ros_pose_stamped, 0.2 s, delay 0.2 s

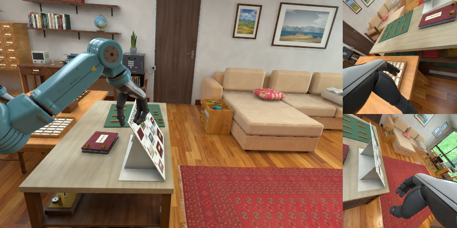R 399 -610 1125, -12 3 -99, 97 -21 -12, 36, tips 15 21 124, 23 72 125, 7 72 125. L 368 195 920, -17 0 -99, -99 0 17, 96, tips 15 12 123, 21 -106 124, 4 -106 125. Base. Camera -42 -1049 1388, 78 51 -36, 57 -82 6
right_pose: {position: {x: 0.3991, y: -0.6101, z: 1.1250}, orientation: {x: -0.776, y: -0.627, z: 0.038, w: 0.048}}
right_gripper: {position: 0.0358}
right_thumb: {thumb_x: 0.0147, thumb_y: 0.0213, thumb_z: 0.1244}
right_index: {index_x: 0.0235, index_y: 0.0721, index_z: 0.1250}
right_middle: {middle_x: 0.0067, middle_y: 0.0722, middle_z: 0.1254}
left_pose: {position: {x: 0.3682, y: 0.1949, z: 0.9200}, orientation: {x: 0.704, y: -0.705, z: -0.059, w: 0.059}}
left_gripper: {position: 0.0960}
left_thumb: {thumb_x: 0.0151, thumb_y: 0.0120, thumb_z: 0.1231}
left_index: {index_x: 0.0212, index_y: -0.1057, index_z: 0.1242}
left_middle: {middle_x: 0.0041, middle_y: -0.1062, middle_z: 0.1253}
base: {forward: 0.0000, left: 0.0000, turn_left: 0.000}

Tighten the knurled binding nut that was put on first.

right_pose: {position: {x: 0.3994, y: -0.6104, z: 1.1247}, orientation: {x: -0.776, y: -0.627, z: 0.039, w: 0.048}}
right_gripper: {position: 0.0362}
right_thumb: {thumb_x: 0.0148, thumb_y: 0.0214, thumb_z: 0.1244}
left_pose: {position: {x: 0.3683, y: 0.1947, z: 0.9200}, orientation: {x: 0.704, y: -0.705, z: -0.058, w: 0.059}}
base: {forward: 0.0797, left: 0.0515, turn_left: -0.230}
